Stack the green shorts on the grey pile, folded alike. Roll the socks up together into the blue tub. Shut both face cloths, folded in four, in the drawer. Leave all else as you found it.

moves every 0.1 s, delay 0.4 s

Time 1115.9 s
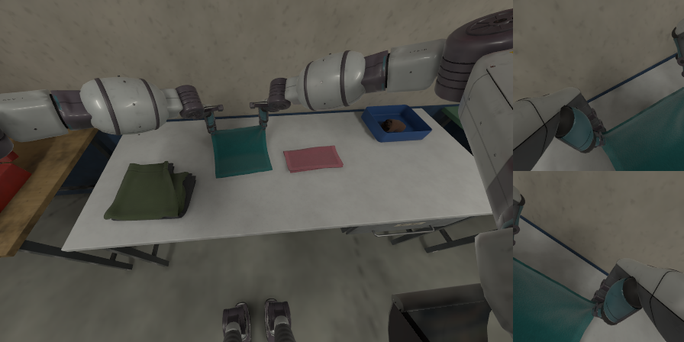C555 R507642416495600499485500599000t520547653i530562655m509562654e602537332 L447643407505600501515500401000t521453654i530438655m506442653e368552303 E494554

hold
R501501496501500500500 L501501495501500501500
R501500491503500500500 L502501489503500501500
R502500488504500500500 L502501485504499501500
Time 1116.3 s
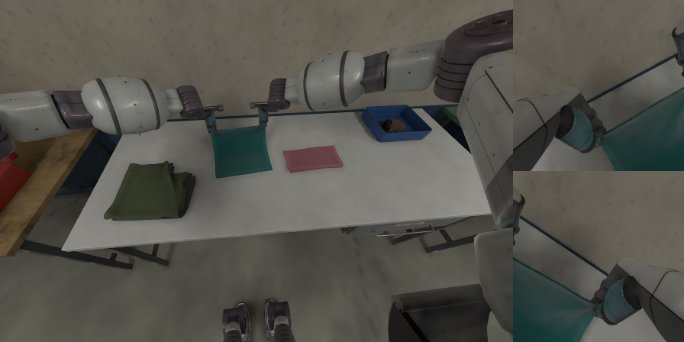C555 R508642416495600499485500599000t520547653i530562655m509562654e601538333 L447643407505600501515500401000t521453654i530438655m506442653e368552304 E494554

R502500487505500501500 L502499484504499501500e492501493
R503501486505500501500e513504494 L503500483505500501500e492501492
R503502484505500501500e513505493 L503503482505501501500e492504491
R503502482506500501500e514508492 L503504481506500501500e491507490
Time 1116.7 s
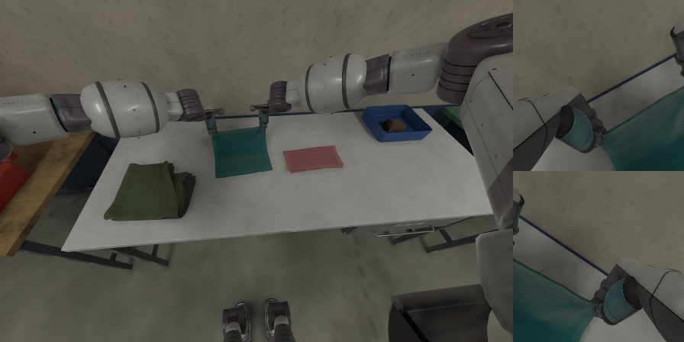C555 R508642414495600502485497599000t520547653i530562655m509562654e603538332 L448643404505600504515503401000t521453654i530438655m506442653e367553302 E494554

R503505480507500501500e516513491 L503506478507500501500e491510490
R504507478509500501500e516518491 L504508476508500502500
R504507478511500502500e517520489 L503508477510500502500
R503512477512499502500 L504512477512500502500
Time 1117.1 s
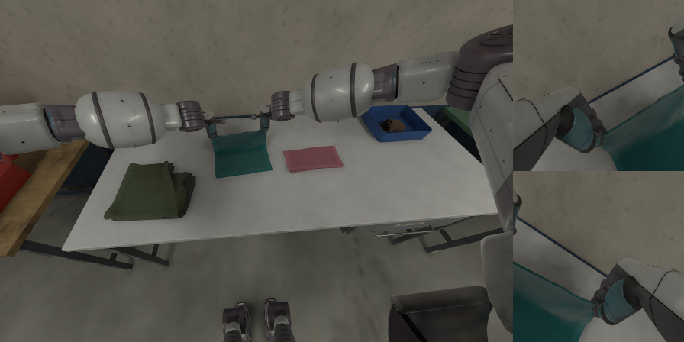C555 R509642409493599509485490598000t520547653i530562655m509562654e608541329 L449643399503599511515510402000t521453654i530438655m506442653e363554299 E494554

R503517477513499502500 L504516477513500502500
R504520477512500502500 L503519477512500502500
R504519478512500502500e509529490 L503519479512500502500e498524491
R503517480512500501500e505525492 L503517480511500502500e500521493
